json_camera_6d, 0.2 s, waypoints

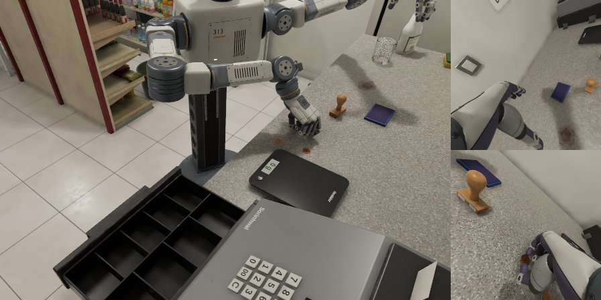R 242 -50 1003, -2 75 67, 81 41 -43, 9, tips 18 29 106, 18 64 107, 6 44 69, -10 40 62, -21 40 56. L 568 -438 1006, -2 75 67, -39 -62 68, 96, tips 15 12 123, 21 -106 124, 4 -106 125, -13 -107 122, -28 -104 102. Base. Camera 626, 2 -75 -67
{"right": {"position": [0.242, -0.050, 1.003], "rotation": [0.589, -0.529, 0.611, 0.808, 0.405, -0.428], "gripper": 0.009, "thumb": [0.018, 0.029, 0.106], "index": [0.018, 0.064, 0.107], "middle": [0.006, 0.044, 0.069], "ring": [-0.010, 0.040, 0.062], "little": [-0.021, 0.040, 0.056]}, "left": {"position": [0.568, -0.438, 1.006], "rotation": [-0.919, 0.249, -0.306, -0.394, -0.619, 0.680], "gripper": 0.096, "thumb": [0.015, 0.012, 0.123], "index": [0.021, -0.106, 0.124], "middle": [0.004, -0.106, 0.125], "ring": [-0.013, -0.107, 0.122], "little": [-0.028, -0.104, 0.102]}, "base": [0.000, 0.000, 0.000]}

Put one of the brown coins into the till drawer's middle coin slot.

{"right": {"position": [0.242, -0.061, 0.993], "rotation": [0.589, -0.529, 0.612, 0.808, 0.406, -0.427], "gripper": 0.000, "thumb": [0.018, 0.032, 0.105], "index": [0.018, 0.060, 0.106], "middle": [0.006, 0.044, 0.068], "ring": [-0.010, 0.040, 0.061], "little": [-0.021, 0.039, 0.055]}, "left": {"position": [0.568, -0.439, 1.006], "rotation": [-0.919, 0.249, -0.306, -0.394, -0.618, 0.680], "gripper": 0.096, "thumb": [0.015, 0.012, 0.123], "index": [0.021, -0.106, 0.124], "middle": [0.004, -0.106, 0.125], "ring": [-0.013, -0.107, 0.122], "little": [-0.028, -0.104, 0.102]}, "base": [0.000, 0.000, 0.000]}
